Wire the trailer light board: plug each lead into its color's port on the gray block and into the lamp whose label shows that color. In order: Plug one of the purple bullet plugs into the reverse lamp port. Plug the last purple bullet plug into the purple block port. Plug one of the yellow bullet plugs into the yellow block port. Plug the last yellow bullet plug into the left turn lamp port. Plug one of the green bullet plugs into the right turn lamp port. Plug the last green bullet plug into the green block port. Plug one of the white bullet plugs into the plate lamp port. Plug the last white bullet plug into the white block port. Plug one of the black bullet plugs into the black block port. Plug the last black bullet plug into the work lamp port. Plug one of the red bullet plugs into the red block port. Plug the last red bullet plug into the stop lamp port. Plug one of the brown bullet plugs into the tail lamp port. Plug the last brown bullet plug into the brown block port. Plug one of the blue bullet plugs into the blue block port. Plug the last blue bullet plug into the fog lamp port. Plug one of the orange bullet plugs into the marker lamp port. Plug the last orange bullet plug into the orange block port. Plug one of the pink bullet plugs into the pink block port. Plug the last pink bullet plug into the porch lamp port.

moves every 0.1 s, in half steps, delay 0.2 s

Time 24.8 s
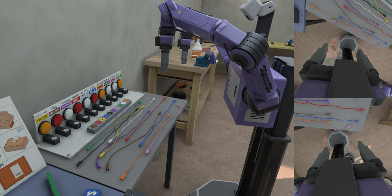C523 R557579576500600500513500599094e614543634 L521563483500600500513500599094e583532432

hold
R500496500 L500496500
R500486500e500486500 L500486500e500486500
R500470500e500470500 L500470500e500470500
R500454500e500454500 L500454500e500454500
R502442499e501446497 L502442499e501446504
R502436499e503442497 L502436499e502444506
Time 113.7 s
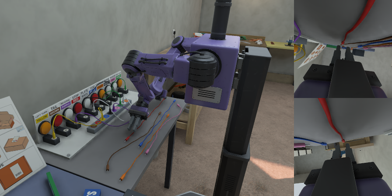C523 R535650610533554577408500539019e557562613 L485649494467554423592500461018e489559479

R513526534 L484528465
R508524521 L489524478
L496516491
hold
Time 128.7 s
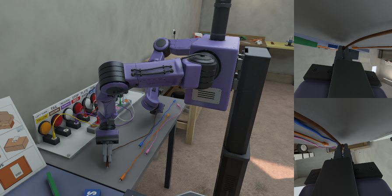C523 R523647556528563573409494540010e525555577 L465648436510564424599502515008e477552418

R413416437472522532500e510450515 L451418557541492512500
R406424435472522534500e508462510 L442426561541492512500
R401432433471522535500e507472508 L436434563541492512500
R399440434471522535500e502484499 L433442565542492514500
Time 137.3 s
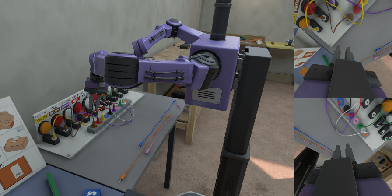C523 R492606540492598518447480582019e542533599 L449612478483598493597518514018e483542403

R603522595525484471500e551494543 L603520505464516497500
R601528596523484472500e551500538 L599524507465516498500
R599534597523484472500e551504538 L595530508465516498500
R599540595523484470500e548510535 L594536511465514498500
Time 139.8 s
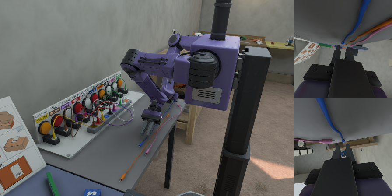C523 R550649598532554578408500539019e550557609 L503649485468554422592500462018e489558479

R519514549e549506533 L479516450
R516522547e541514523 L479524452
R514526535 L484528463
R508524521 L489524478
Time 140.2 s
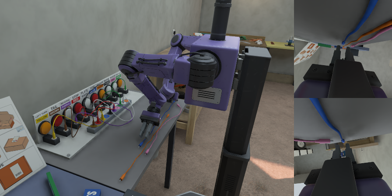C523 R552651603532555577408500539019e556558613 L500651479468554423592500462018e485559474

R504516509 L496516491500502500500
hold
hold
R500500500500500500482 L500500500500500500482
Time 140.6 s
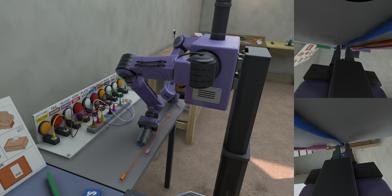C523 R554654607532554577408500539019e558560614 L498654476468554423592500461018e485562472

hold
hold
hold
hold
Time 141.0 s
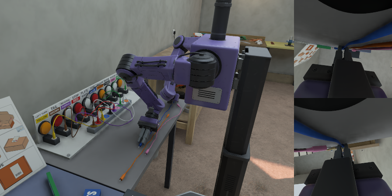C523 R554654607532554577408500539009e558560614 L499655476467554423592500461009e485562472

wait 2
R499492496498500501500 L500494500502498499500
R495480493497502503500 L501486504504498500500
R487458488491506510500 L499470509513494501500
R476440482485510517500e547454527 L499454513522490502500
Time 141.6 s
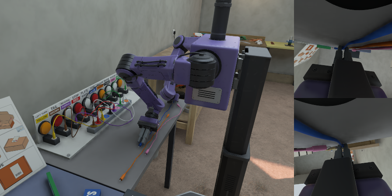C523 R553653607532555577408500539008e558559614 L498654476468555423592500462009e484561472

R457422472479514523500 L492438523533484502500
R437412464476516526500 L488426530537482503500e470426434
R418408459475516529500 L479420540537482503500e477428434
R404414456475516529500 L470422546537482503500e483434434
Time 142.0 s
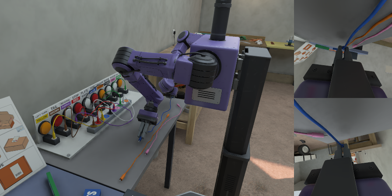C523 R547642603530567568411493546008e566551618 L498645479472567431595507469009e480550465

R397422454475516529500 L464426550538480505500e487442432
R390430453473516530500 L458430553540480504500e489454432
R386436454473516530500 L454434554540482504500e491462433
R383442453473516530500 L451440555539482502500e493472438
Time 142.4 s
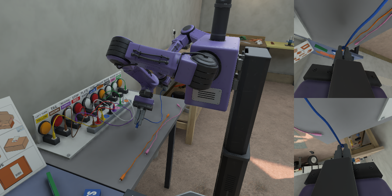C523 R530628595523581554418486555008e568543618 L492632487478581445597515483009e478540453

R383448453473516530500 L447446557540482504500e495482444
R381452454473516530500 L445448558540482504500e496488446
R379456454473516530500 L443452558538482505500e497496452
R378460455473518530500 L441456559538482505500e497502458
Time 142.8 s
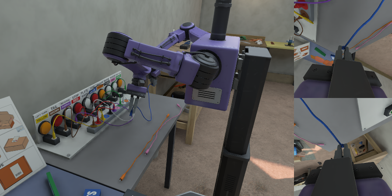C523 R511618587513591539426483565008e564540616 L483622497481591463598519497009e477536443

R378464455473518530500 L439462560540482504500
R376470456474518532500 L437466559540482504500
R376474456474516532500e460514479 L437472559540482504500
R376478456474516532500e456518476 L435476559540482504500
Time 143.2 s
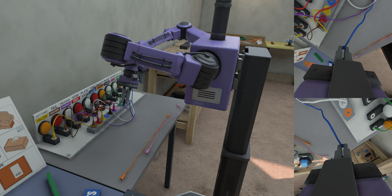C523 R490612579501597523437482575008e557539612 L473615507482597483597520512009e476537437

R376484456473516530500e456522474 L436484561540482504500
R376490456473516530500e452524469 L435492559540482504500
R374500456474516532500e454528469 L435506559540482504500
R374510456474518532500e452536465 L438520556540482504500
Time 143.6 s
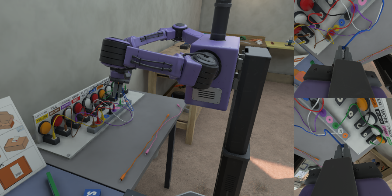C523 R469608571486599508447485584008e549542608 L462612517481598503595518527009e476540433

R379526459474518532500e451546463 L445542547540482504500
R384544461474518532500e459558466 L457560538542482503500
R404572468474516532500e475546480 L471578524542482503500e500568466
R426596475475516531500e485572482 L484586513540482504500e503568458
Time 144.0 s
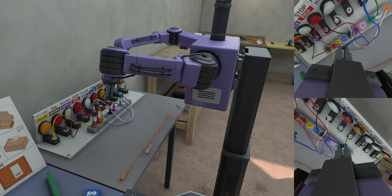C523 R448611564469595496458491590008e541549601 L452617526478595523591511541009e475548431

R454610486477516528500e501576497 L494588502538482505500e508568460
R476610494480514525500e512580504 L499578498532484505500e508560465
R492596501486510518500e515560505 L504566499524490501500
R501580502492506512500 L504552499513494501500
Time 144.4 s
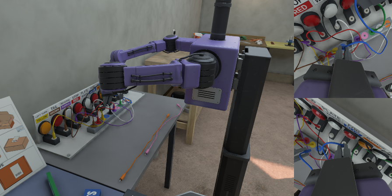C523 R438627560453587486468498595008e539560599 L450631527472587541585503552009e476559425

R503558501 L504536499
R502538499 L502524499
R503520501 L502512499502500499500
L500506500
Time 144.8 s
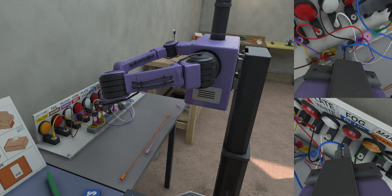C523 R438638561448584484470500595008e540566599 L450638527470584545584501554009e476564424

hold
hold
hold
R500506500 L500506500
R500512500 L502512499
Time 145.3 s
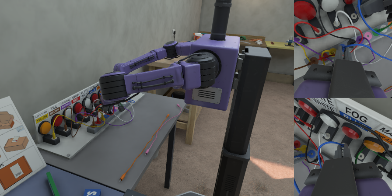C523 R438639561448584484470500595008e540566599 L450639527471584546584500554009e477564424

R500516500 L502516499
R500516500 L500514500
R500514500 L500514500
R501514497 L500514500
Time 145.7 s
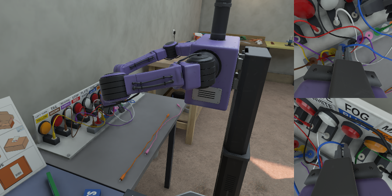C523 R438642561449584484470500595008e540567598 L450641527471584546584500554009e477565424

R502512499 L502512499
hold
R500508500499500498500
hold
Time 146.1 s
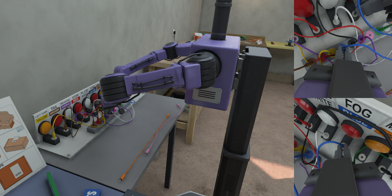C523 R438643561448584484470499595008e540568598 L450642527470584546584500554009e477566424

hold
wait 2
R500524500500500496500 L500522500495500498500
R500540500502500493500 L498538501
R500548500 L498548501494500496500
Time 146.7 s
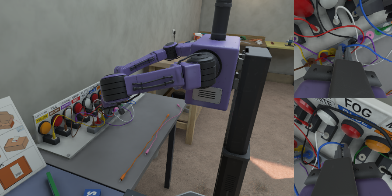C523 R438643561448584484470500595008e540568598 L450643527470584546584500554009e477566425

R500550500502500493500e493528481 L498548501494500496500
R500550500503500490500 L498544501493500494500
R499546498501498487500 L498544501490500491500
R497546499502498484500 L496546501487500490500
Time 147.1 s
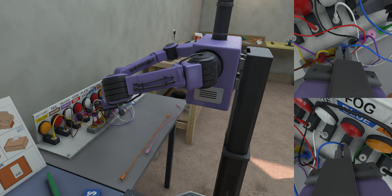C523 R438645561447584485471499596008e539570596 L450645527469583546584501554009e477567426

R497546499502498482500 L496546501485500489500
L496546501487502490500
R497542499501498491500 L498542501493502492500
R500520500499498498500 L498520501499502496500e502510495
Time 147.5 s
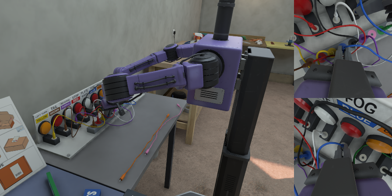C523 R438645561450585485471499596008e538570595 L450645527470585544584501555009e476566428

R500498500497498503500 L500498500504500499500e504506481
R500494500 L500492500502500499500
R500492500498500501500
L500492500501500502500
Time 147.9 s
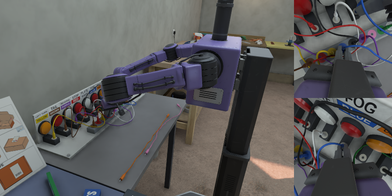C523 R438645561449584484470500595008e540570598 L450645527471584545584500554009e477567425

hold
hold
hold
R502492499499500503510 L500492500503500503510
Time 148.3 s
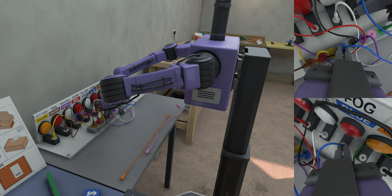C523 R438645561449585484470500595008e540569597 L450645527471585545584500554009e477567425

L500492500503500503509
R502496499501500502500
L501502497500500500500
R503500501 L499498498
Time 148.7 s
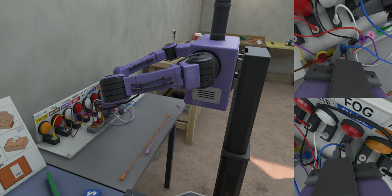C523 R438643561448584484470500595018e540569598 L450643527470584546584500554018e477567425

R505490502 L502488495
R514468503503498497500 L508468488496502500500
R524446506506496493500 L515444477489504500500
R537420507514492486500e509448522 L520420462478510500500
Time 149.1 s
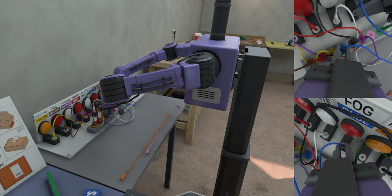C523 R438643561449584484470500595018e541568599 L450643527471584546584500554018e477565424

R554404507521488477500e514434525 L525402448469514497500
R568394504525484471500e510424520 L532394432460518496500
R584394500528482468500 L537394419457520495500
R595402497529480465500 L542404404455522496500
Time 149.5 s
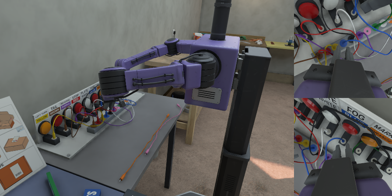C523 R445630562457589489466495594018e543557603 L453629520473589536587506549018e476554419

R609414492529480465500e514426508 L545416395454522496500
R617430487529482465500e515434505 L548434385453522495500e519446456
R626448481529482465500e514440503 L548448379453522495500e523458455
R629466478531482464500e509442496 L549468372453522495500e526470449
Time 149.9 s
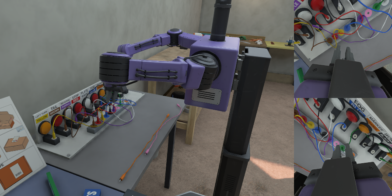C523 R461613561474597501454487588018e546544605 L460613504478596516592515535018e479542413

R632484475531482464500e505448490 L548484368454522496500e527476449
R633500472531482464500e495454482 L547500366454520496500e528484451
R632514470529482465500e489462476 L548514368453520495500e525494454
R628526470529482463500e476470466 L547526371453520495500
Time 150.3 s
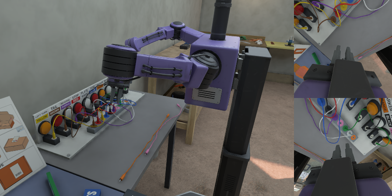C523 R482608558492598516442482580018e547535604 L469608483481598493596520519018e484538403

R625538469529482463500e466476457 L544538374453520495500
R620550467531482462500e454486447 L541548377454520496500
R614560467531482464500e443498436 L540560382454520496500
R608572469529482465500e437512426 L538570387454522496500
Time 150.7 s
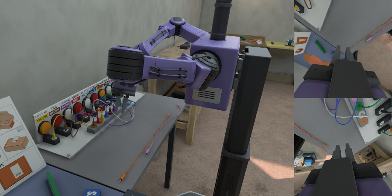C523 R504612553509594533431482570018e543531598 L476612462481594470598520502018e488540396

R602580469530482467500e432530417 L536580394453522495500
R592588473528482468500e431550409 L532588404453522495500
R580594473528482468500e432568402 L528594416454520496500
R564594477528482466500e440580401 L523596431456520498500
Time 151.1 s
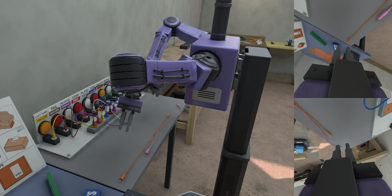C523 R522624547522583551421485559018e531535585 L482624443478583450597516485018e488545395

R547590484528482466500e452586397 L517592449456520498500
R532578488526482468500e465584404 L510580466458520497500
R519568493525482471500 L507568480460520496500
R510550494521486477500 L505550492466516496500
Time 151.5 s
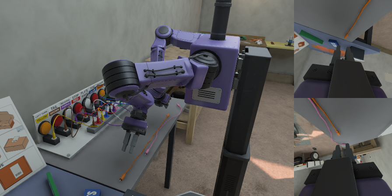C523 R532640544531568567413493548018e522548568 L486640432472568432595509470018e481553407

R505536496515490483500 L504536499478512498500
R501520497 L503522501489506498500
R500510500
hold
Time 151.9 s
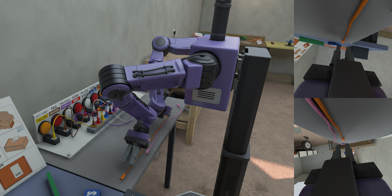C523 R534648543534555577409499540018e521557557 L487648430467555423592500461018e477559420

hold
hold
R506502517 L491502482
R514506535500498500500e504500533 L483504466
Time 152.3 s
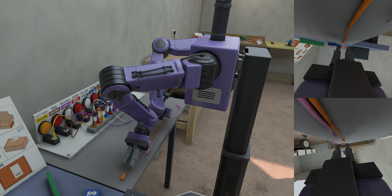C523 R534649543533554577408500540018e521557557 L487649430467554423592500460018e477560420

R519514549e506512538 L478514453
R518524547 L478522455
R515528533500498500500 L484528465
R508524521 L491524478
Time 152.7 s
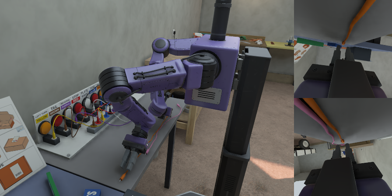C523 R537651550533554577408500539018e522558563 L484651424467555423592500460018e479560413

R504516509 L496516489
Le503508497
L500502500
R500500500500500500482 L501500502500500500482
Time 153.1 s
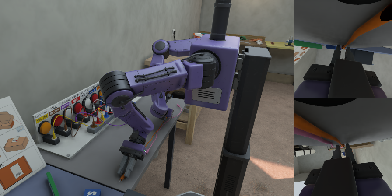C523 R538655552532554577408500539018e522561564 L482654420467555423592499460018e480562411

hold
hold
hold
hold
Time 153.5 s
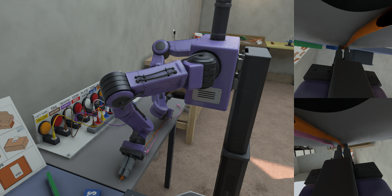C523 R538654552532554577408500539009e522561564 L482654421467555423592499460009e480562411

hold
R500496500 L501492502501498502500
R500490500499502503500 L502484506503498501500
R497480499494504507500 L501466515509496501500e505476481
R496470500490506513500 L500452523515494501500e510466470
R491456499485510517500 L497434542522490500500e513456463
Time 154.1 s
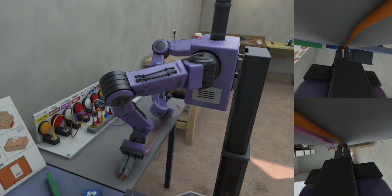C523 R538653552532555577408499539008e522559565 L482652422468556424592501461009e480560410

R487446501483514522500 L493424559526488501500
R480436503481516522500e523434566 L487418582530486501500
R473434508482516524500e531432576 L482418597530486501500
R466432513482514524500 L478422609530486501500
